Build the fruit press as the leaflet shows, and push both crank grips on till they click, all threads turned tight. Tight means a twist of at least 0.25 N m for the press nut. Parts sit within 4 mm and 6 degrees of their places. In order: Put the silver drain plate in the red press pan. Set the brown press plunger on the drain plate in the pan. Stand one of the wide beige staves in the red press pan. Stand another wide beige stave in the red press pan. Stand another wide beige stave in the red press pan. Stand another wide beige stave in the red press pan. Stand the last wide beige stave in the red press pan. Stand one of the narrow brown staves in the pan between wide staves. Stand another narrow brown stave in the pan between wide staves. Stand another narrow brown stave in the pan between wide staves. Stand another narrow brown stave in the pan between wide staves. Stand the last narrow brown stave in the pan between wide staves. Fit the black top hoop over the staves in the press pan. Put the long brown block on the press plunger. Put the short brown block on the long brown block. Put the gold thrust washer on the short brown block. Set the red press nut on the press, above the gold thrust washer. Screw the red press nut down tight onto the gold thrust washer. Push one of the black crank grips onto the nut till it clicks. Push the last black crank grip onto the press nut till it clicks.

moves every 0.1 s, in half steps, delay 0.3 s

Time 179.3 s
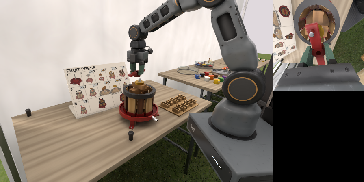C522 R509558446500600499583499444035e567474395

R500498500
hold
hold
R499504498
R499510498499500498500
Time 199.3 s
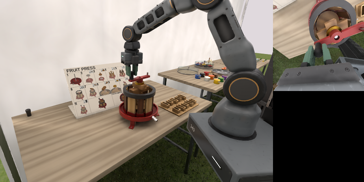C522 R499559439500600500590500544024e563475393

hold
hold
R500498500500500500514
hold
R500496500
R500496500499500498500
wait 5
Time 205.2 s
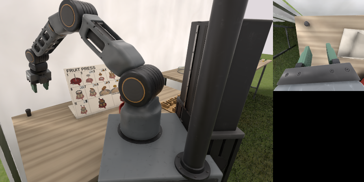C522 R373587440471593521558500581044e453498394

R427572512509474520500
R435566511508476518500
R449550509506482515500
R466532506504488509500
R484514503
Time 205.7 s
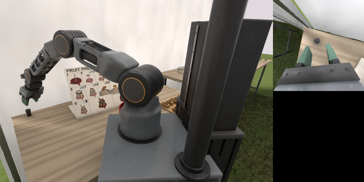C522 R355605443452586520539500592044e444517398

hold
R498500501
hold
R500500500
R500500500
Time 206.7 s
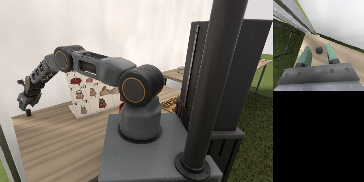C522 R349614444446582518532500595044e441532400

R500524500
R502514499
hold
R500500500
hold
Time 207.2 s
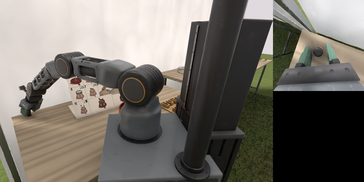C522 R349622444446582518532500595036e441538400

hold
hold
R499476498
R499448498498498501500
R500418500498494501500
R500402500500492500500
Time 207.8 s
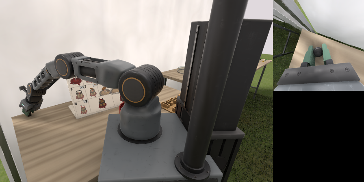C522 R349621444446582518532500595024e441536400

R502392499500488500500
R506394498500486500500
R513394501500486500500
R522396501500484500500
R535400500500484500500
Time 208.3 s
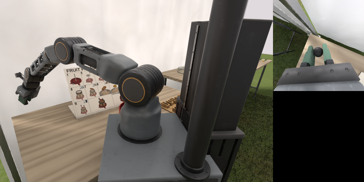C522 R349599444444582514526501597025e444521399

R547406504500484500500
R561414506500484500500
R572422506499484498500
R584434507499486498500
R591446509500486500500
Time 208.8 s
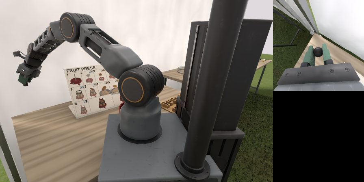C522 R359569444442582505510500599024e456497398

R598456510500484500500
R602464508499484498500
R604472509499484498500
R605478511499484498500
R607486510499486498500
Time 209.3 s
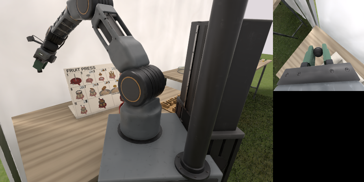C522 R380553446442581498497500600024e470483396

R607490510499486498500
R609494510500484500500
R610498511500484500500
R610502511499484498500
R610504511501484497500
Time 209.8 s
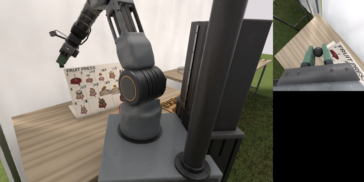C522 R409547448443581490483501599024e486474392

R608502512501484497500
R610502511499484498500
R610504511499486498500
R610504511499486498500
R610504511499484498500
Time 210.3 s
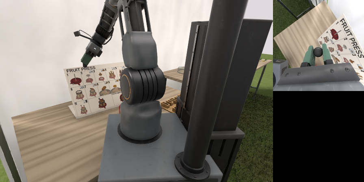C522 R439547451445581482468500595024e498470390

R610504511499484498500
R610504511499484498500
R611504511499484498500
R610506511499484498500
R610506513499484498500
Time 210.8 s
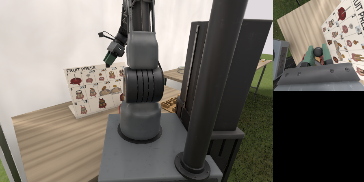C522 R469547454448581474455500589024e506469391

R610508513499486498500
R610510511499486498500
R605512511499484498500
R595514509499486498500
R570518507499490498500
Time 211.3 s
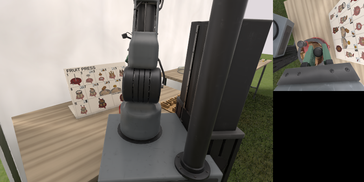C522 R502548456453581466442500581024e515472398

R545520504499494498500
R521514504502496499500
hold
hold
hold
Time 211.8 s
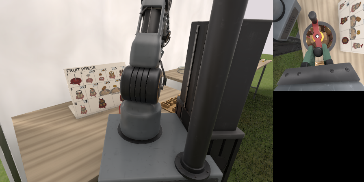C522 R521552458456581461434501575024e521476403

R501510502
R502520504499500498500
R501526502
R500524500
R500512500
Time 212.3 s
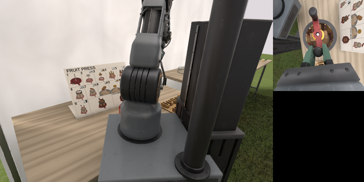C522 R521553458457582462434500575024e521476403

hold
R500500500
hold
R500502500
R499508498
R497516499
R497522499
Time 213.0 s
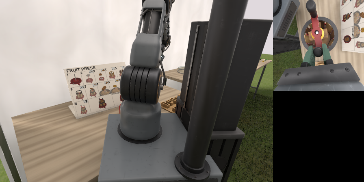C522 R521557458457582461434501575024e522477405

R497528499
R497530497
R497526499
R499520498
R500512500
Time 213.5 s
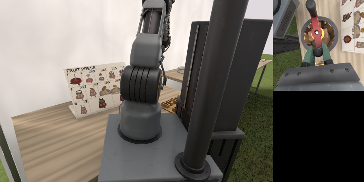C522 R521558458457581461434500575024e522478406

R501504502
R501498502
hold
R501496502
hold
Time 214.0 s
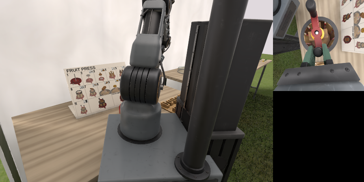C522 R521558458457581461434500575024e522478405

hold
R500500500500500500500
hold
hold
hold
R500500500500500500514
R501498502
R501496502
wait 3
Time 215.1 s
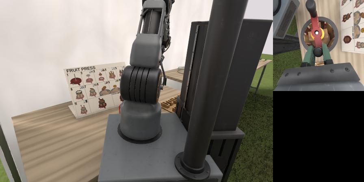C522 R521558459457582461434500575030e522478405

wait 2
R500482500
R500458500
R500434500
R500418500499500498540
R499416498499500498540
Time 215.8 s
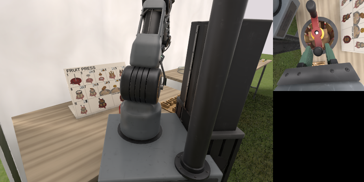C522 R521555459457581461434500575038e521477404

R499424498500500500540
R500444500501500502540
R500462500500500500536
R500480500
hold
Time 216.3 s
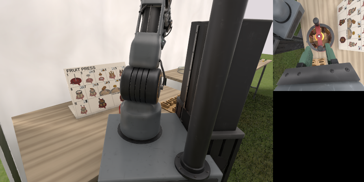C522 R521536459458582462434501575044e520473399

hold
hold
hold
hold
hold
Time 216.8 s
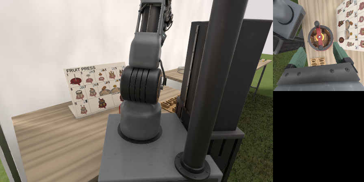C522 R521531459458582462434501575080e520473398

hold
hold
hold
hold
hold
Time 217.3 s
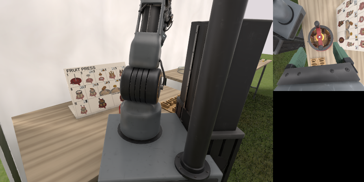C522 R521531459458582462434501575080e520473398

hold
hold
hold
hold
hold
